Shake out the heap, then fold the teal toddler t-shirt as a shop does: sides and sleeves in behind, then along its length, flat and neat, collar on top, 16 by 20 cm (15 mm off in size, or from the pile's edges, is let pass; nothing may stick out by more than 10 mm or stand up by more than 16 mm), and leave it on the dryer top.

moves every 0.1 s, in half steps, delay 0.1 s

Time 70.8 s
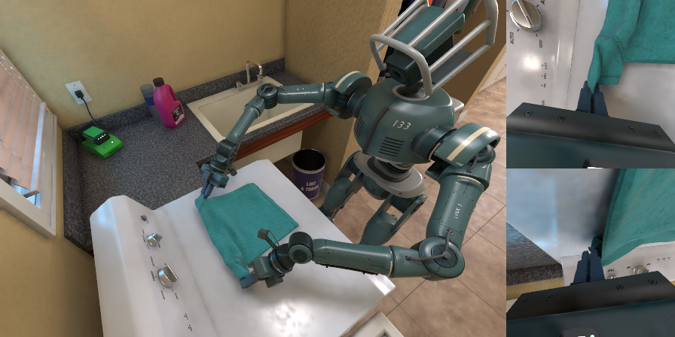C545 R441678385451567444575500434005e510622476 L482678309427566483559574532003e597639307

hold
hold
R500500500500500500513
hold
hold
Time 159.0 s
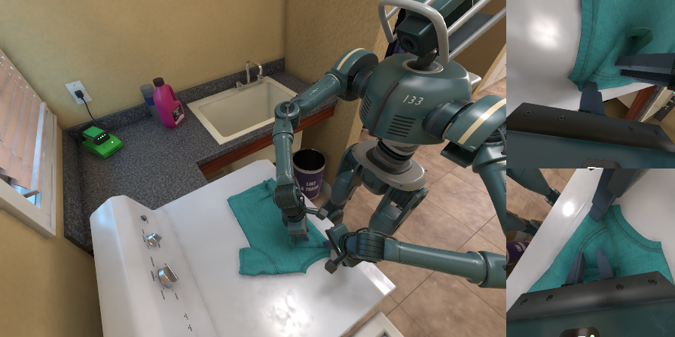C545 R535683348532595496487500401022e524614423 L549684341475585547462447576000e634625294

R478502501502498508500
R478502501502496508500
R478502501502496508500
R478502501501498506500
R477500499499500506500
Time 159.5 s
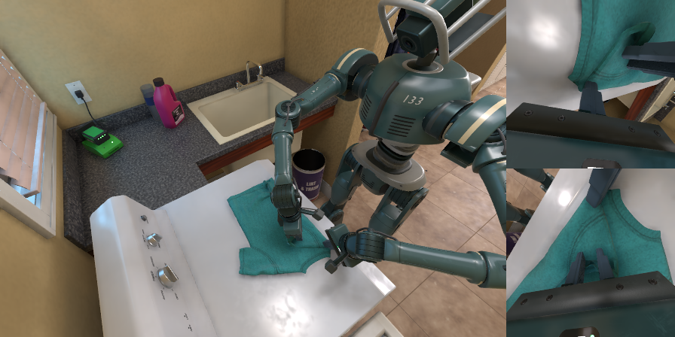C545 R529684349525597498489501401022e525613422 L549684341475585547462447576000e634625294

R477500497
R475500498501500504500
R475502498
R473502498501500504500
R473502498
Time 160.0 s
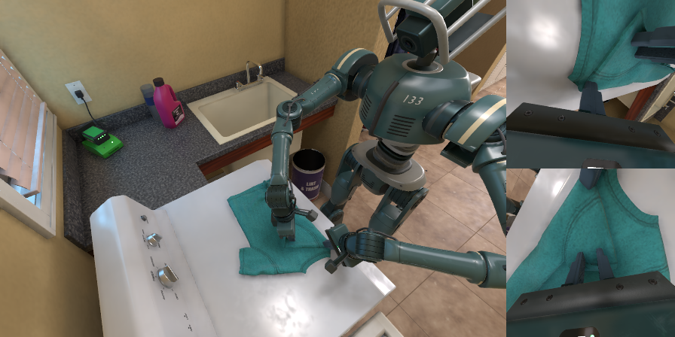C545 R522684349522598498489500401022e526613421 L549684341475585547462447576000e634625294

R470500497500500502500
R472500494500500502500
R472502496
R473502498501500504500
R473502500
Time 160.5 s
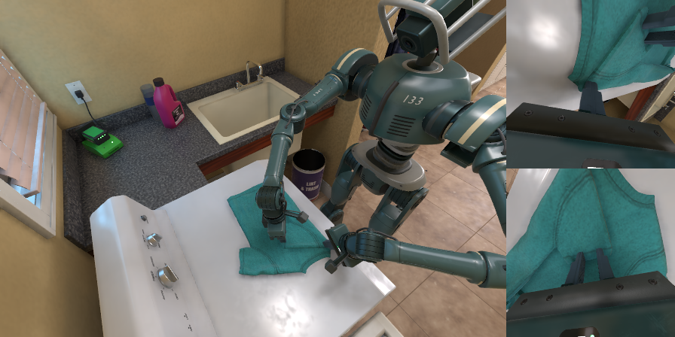C545 R514684348519598498489500401022e529613417 L549684341475585547462447576000e634625294

R476500501501500504500
R478502503
R481500504499500504500
R483502506499500506500
R484500510
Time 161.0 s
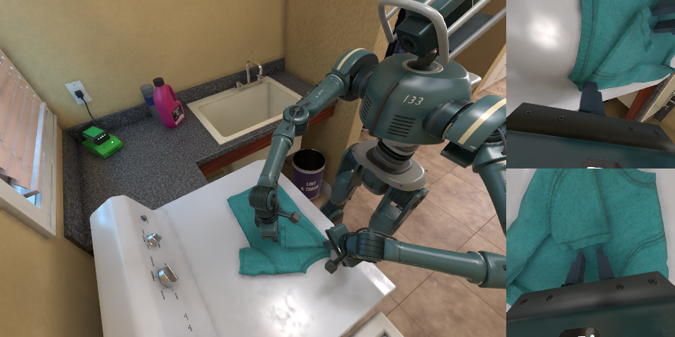C545 R509684349516599498489500401022e529613417 L549684341475585547462447576000e634625294

R490494510500504502500
R493486514500510502500
R496474517500516502500
R497466521500518500500
R497462521500520498500
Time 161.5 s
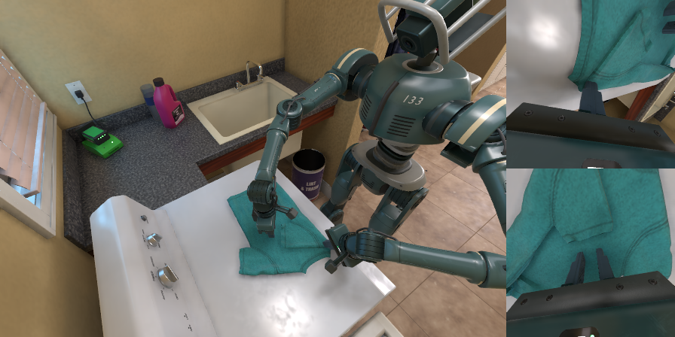C545 R507680353513599497481500402022e523609425 L549684341475585547462447576000e634625294

R498462519500520500500
R498464517500518500500
R499472515500516500500
R498484509500510500500
hold
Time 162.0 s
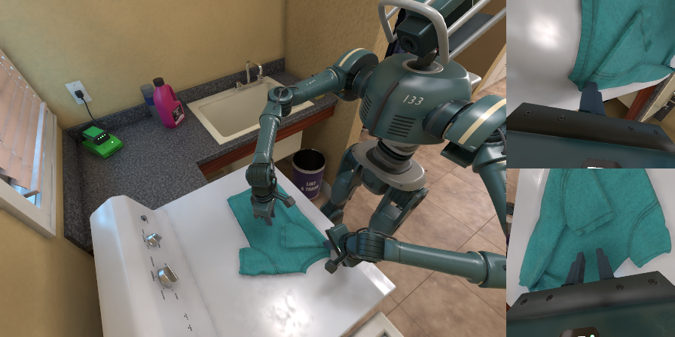C545 R506671358512599495465500406022e518603432 L549684341475585547462447576000e634625294

hold
hold
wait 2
R500502498
hold
hold
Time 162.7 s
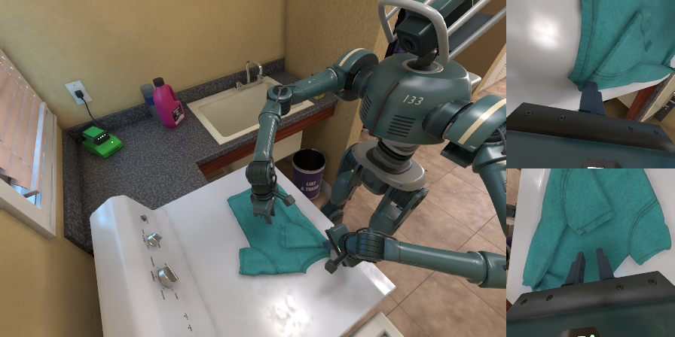C545 R506671358513599495464500407022e518603432 L549684341475585547462447576000e634625294

hold
R515502494497512495500
R533504490494524491500
R546504487491530488500
R554504486491532488500
R560504484491532488500e492498518
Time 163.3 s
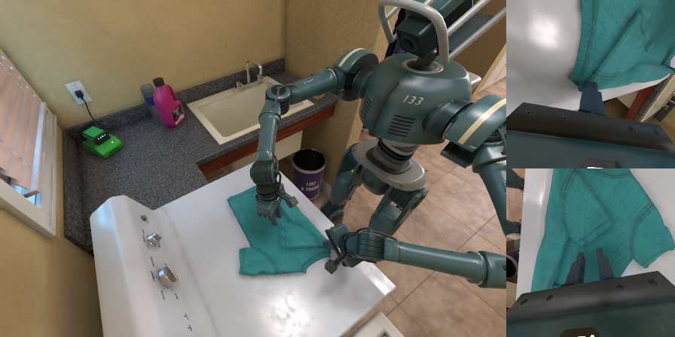C545 R514671355518598487448498414022e516604436 L549684341475585547462447576000e634625294

R564506483489534486500e491496516
R564506483489534486500e492504518
R562506484489532488500e493508516
R556506485491530488500e496504509
R549506489491526490500
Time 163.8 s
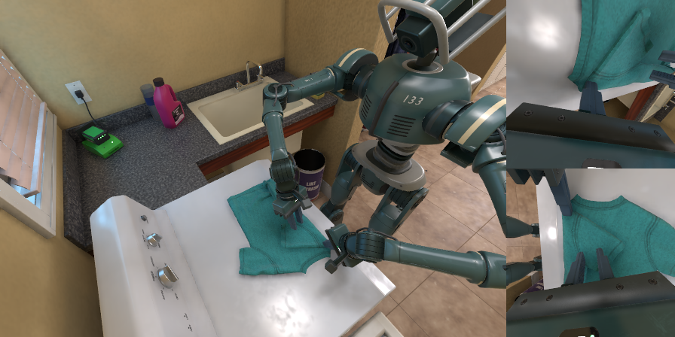C545 R531673351522593472425498434022e514605440 L549684341475585547462447576000e634625294

R537508493494522491500
R526512496494516493500
R516518500497512497500
R509524502500510498500
R505530503500508500500
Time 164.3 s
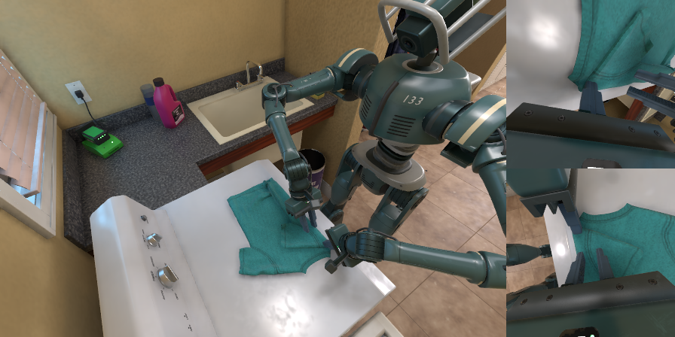C545 R539676350522591464415500448022e514606441 L549684341475585547462447576000e634625294

R505534503500506500500
R504530501500504500500
R502522502500504500500
R498510502
R497504505
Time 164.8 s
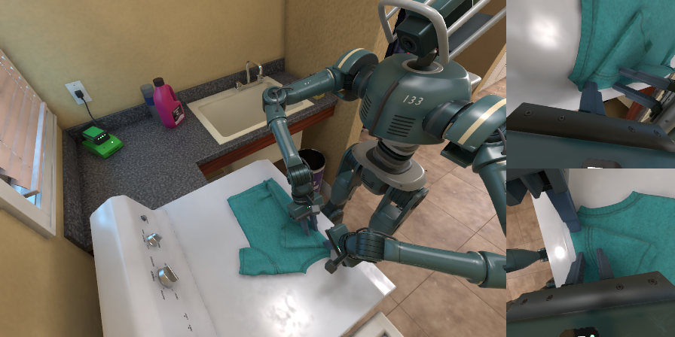C545 R540683351520591463412500452022e514609441 L549684341475585547462447576000e634625294

R494502510
R491502514
R488500519
R485500526
R484502530
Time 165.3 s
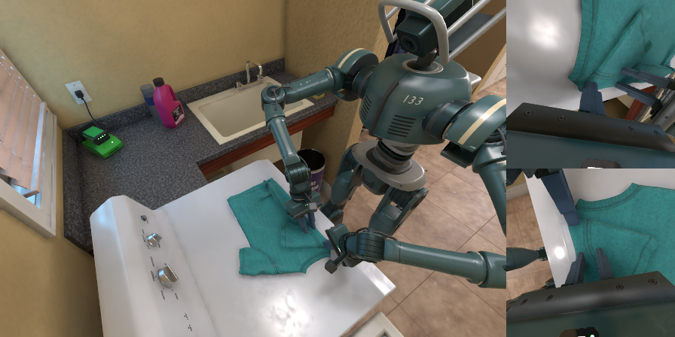C545 R538683355520591463412500452022e513609445 L549684341475585547462447576000e634625294

R480502531
R479500536
R478500538
R477502542
R475502545
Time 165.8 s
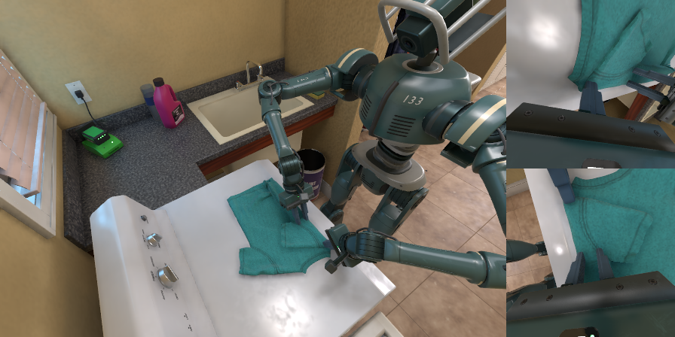C545 R533683364520590463412500452022e510608456 L549684341475585547462447576000e634625294

R474500547
R474500547
R472502549
R470502550e498490546
R471502552
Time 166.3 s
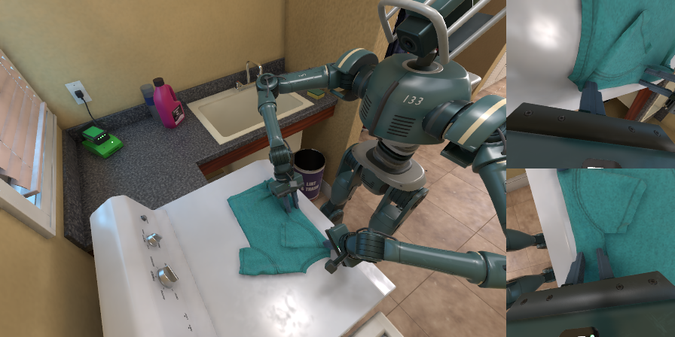C545 R526683378520590463412500452022e509607469 L549684341475585547462447576000e634625294

R471500552
R471502552
R471500552
R471500552
R472502549
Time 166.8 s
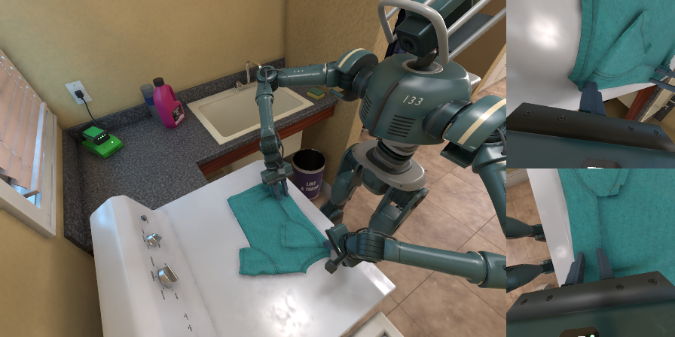C545 R518683392520590463412500452022e511606484 L549684341475585547462447576000e634625294

R472502549
R472502549
R474500547502500500500
R475500543
R476502540
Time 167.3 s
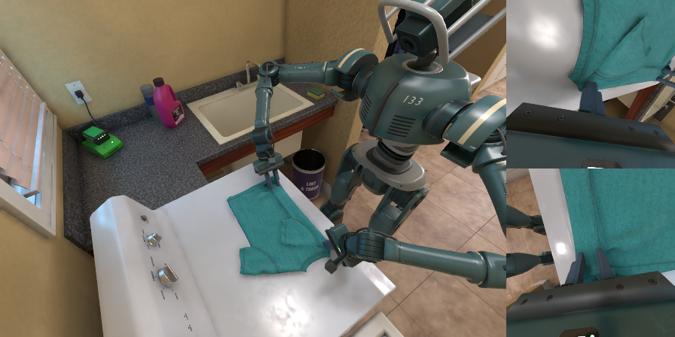C545 R511683405521590463412500452022e514606495 L549684341475585547462447576000e634625294

R478502538
R479500536
R480500531
R484502528
R485502524
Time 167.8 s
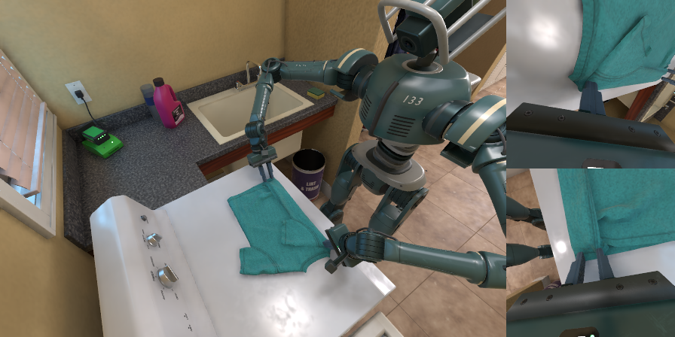C545 R506683415521591463412501452022e517606502 L549684341475585547462447576000e634625294

R488500519e504494509
R491498514
R490492509502498502500
R489484505502496502500
R486472501505494503500
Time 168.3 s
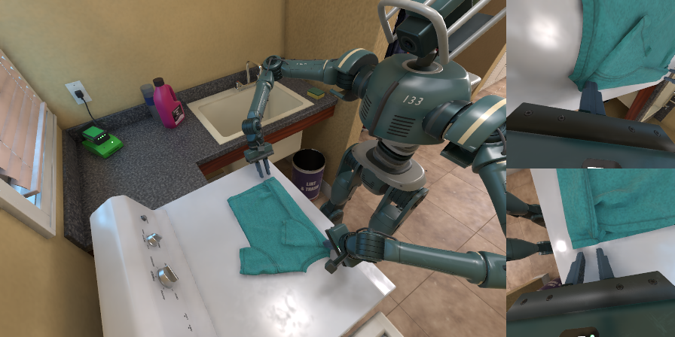C545 R503682419520591464413500451022e518605504 L549684341475585547462447576000e634625294

R484462502507494505500
R481456498510492506500
R481456498510492506500
R481460498509492504500
R485468499507492505500
